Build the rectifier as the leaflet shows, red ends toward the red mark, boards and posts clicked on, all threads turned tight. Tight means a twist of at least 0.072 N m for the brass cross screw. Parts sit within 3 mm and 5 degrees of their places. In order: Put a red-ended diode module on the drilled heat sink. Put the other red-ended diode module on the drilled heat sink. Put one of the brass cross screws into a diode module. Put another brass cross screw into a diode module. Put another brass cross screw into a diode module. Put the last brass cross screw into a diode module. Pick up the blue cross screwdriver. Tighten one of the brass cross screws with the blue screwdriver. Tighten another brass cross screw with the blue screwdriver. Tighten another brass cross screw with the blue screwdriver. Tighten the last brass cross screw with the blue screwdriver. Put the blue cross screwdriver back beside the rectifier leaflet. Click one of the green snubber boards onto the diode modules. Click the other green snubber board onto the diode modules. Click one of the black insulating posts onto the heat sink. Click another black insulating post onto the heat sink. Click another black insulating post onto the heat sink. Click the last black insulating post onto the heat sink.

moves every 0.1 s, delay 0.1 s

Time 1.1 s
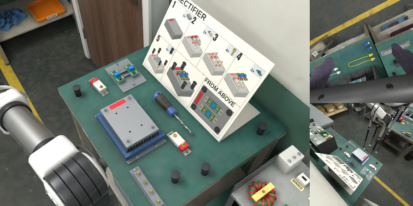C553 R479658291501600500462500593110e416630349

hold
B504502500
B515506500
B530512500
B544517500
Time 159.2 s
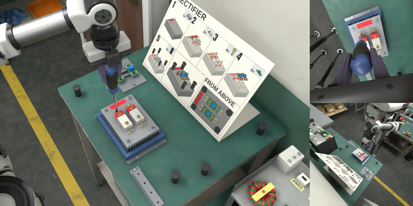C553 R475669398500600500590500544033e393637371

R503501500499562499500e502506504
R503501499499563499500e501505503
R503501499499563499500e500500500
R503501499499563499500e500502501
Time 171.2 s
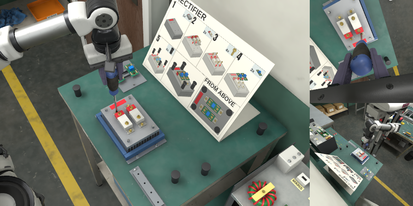C553 R475670396499600502404500471033e393639372

R498501500498562500500e499502500
R498501501498562500500e499502500
R498501501498563500500
R499501501498559500500e503518509
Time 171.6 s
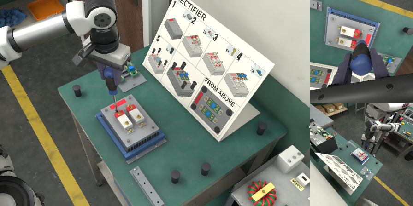C553 R475670397500600501422499563033e393641373

R500498501498539500500
R500495500499512500500
R500495499499479500500
R500497498500453500500
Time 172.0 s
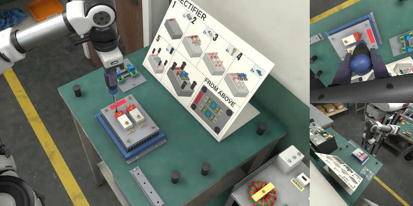C553 R474669397500600500456500590033e394644375

R501499498501440500500e495476487
R502499498501438500500e497480489
R502499499501438500500e500490495
R502500500500437500500e502498500
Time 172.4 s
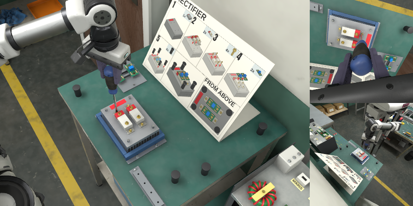C553 R475668396500600500407499538033e393636371

R502500500500437500500e502501502
R502500500500438500500e502501502
R502500501501438500500e502501501
R502500502501438500500e502500501
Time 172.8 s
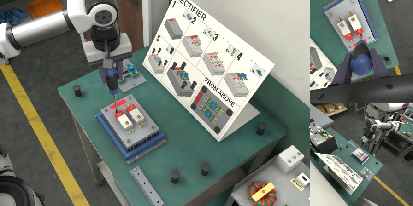C553 R476668396500600500411500454033e393636371

R502499502501437500500e502500501
R501499502500437500500e502499501
R501500502500437500500e501499500
R500500502501438500500e501499500
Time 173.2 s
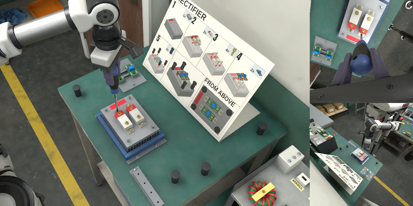C553 R476668397500600500478500402033e394636371

R500500502501438501500e501500500
R499500502501438500500e500501500
R499500502500437500500e500500500
R498500502500437500500e499500500
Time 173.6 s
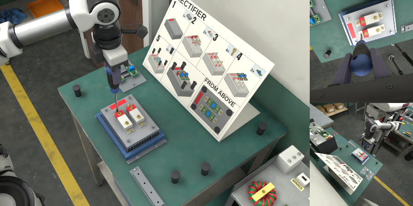C553 R476668398500600500568500427033e394636371

R498500502500437500500e499499499
R497500501501438501500e498500499
R497499500501438501500e499502500
R498500500501441500500e499499499
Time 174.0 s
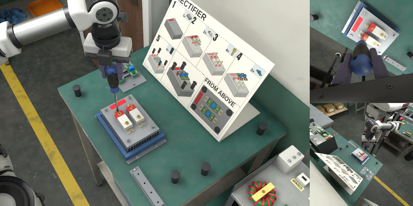C553 R475668398500600500600500505033e394636371

R499503500500461500500
R499506500500484500500
hold
R501502500500500500500
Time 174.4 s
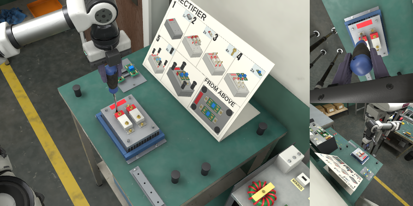C553 R475669398500600500587500549033e393635370

hold
hold
hold
R501501500500524499500
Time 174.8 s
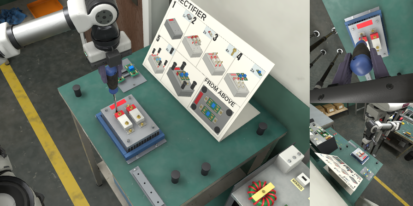C553 R475670398499600500587501549033e393635370

R502501500499549499500
R503501500499562500500e503512507
R503501500499563499500e502505503
R502501499499563499500e500500500
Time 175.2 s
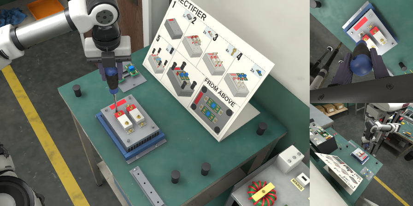C553 R475670398499600500600501499033e394640373

R502501499499561499500e499500500
R502501498499551499500e499497498
R502501498499540499500
R502501499499533499500e500507503
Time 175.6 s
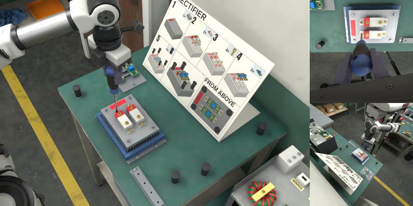C553 R476670398499600500568501426033e394639373

R501501499499531499500e499499499
R501501499499531499500
R501501498499531499500
R501501498499531499500e500508504
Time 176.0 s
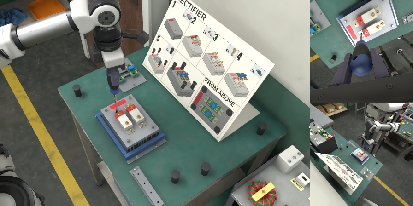C553 R476670398499600501529501404033e395639373

R501501498499531499500e497497498
R500501498499531499500
R501501498499530499500e499505501
R501501499498523499500
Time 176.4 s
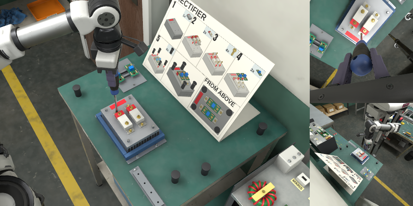C553 R476670397499600501486501401033e394639373

R500500500500499500500
hold
hold
hold
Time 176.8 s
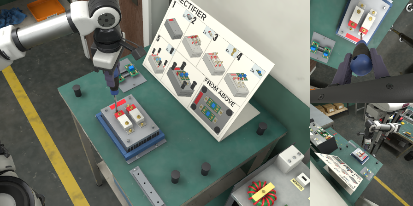C553 R476670397499600502477501403033e394640373

hold
R501494501500497500500
R501488501500493500500
R502487503500483500500
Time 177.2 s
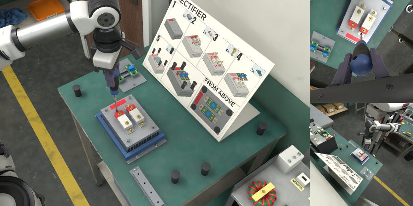C553 R476668397499600501479501402033e395638373

R504491504500471500500e506492500
R506494506500459500500e507496502
R506496507500451500500e508499504
R506497508501445500500e507499503
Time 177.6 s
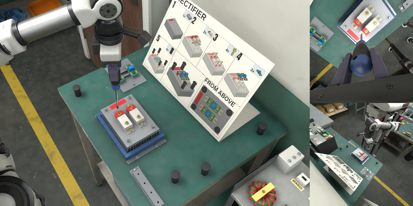C553 R478665398499600500515501401033e397636373

R506498507501442500500e506499502
R505499507501441500500e506499502
R505499506501440500500e505501502
R505499506501440500500e505501503
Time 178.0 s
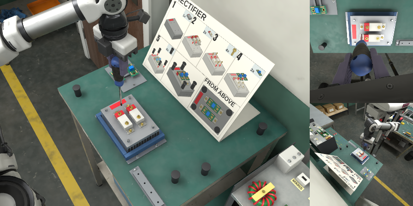C553 R480664402499600500586501449033e401635374

R504500505501441500500e504500502
R504501504501443500500e503499501
R504501503501447500500e503500501
R504501503501454500500e503498500
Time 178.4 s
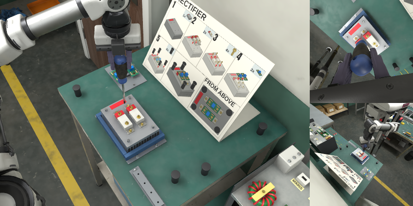C553 R482665404500600500596500527033e402635375

R504502502501463500500e503500501
R503506501501477500500e501500500
R501509500500488500500e498499499
Re498497498
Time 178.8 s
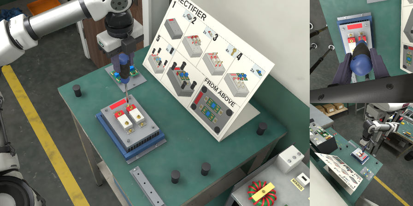C553 R483666404500600501576499565033e403635375

R500502500
R500500500500500500500
hold
hold
R500501500
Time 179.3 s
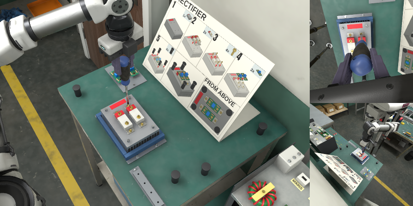C553 R483667404500600500573500568033e402635375

R500503499
R500504499
R500504499
R500503500
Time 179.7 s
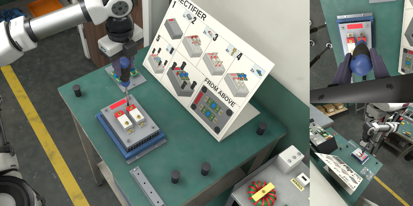C553 R483669404500600500573500568033e402635375

R500500500
hold
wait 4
R501500500500504500500
R501501500500524500500
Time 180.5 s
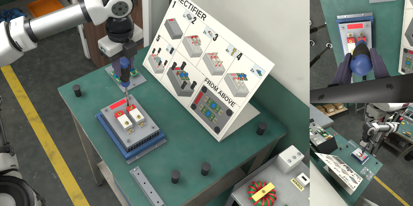C553 R483669404500600500575500567033e402635375

R502502501500546500500
R502502501500559500500e504515508
R503502501499562500500e503507504
R503501500499563500500e501501501
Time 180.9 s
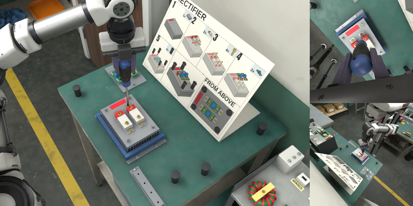C553 R484669404499600500599501511033e403639377

R503501500500563499500e500499500
R502501499499563499500e501504502
R502501499499562499500e500501500
R502501498499562499500e501502501
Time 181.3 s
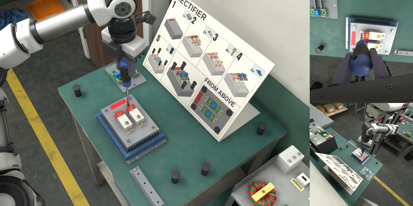C553 R485669404499600500573501431033e404640377

R502501498499563499500e498497498
R502501498499563499500
R501501498499563499500e496499498
R500501498499562499500e497502500
